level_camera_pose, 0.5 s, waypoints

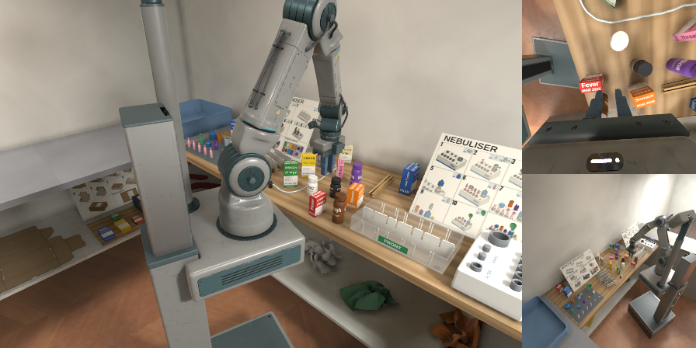R 221 496 962, 1 100 0, 78 -1 62, 22. Base. Camera 1450, -1 46 89, 100 2 0
R555624490501600500578499562022 B500500500

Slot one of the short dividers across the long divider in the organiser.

R518624524500600500582500557022
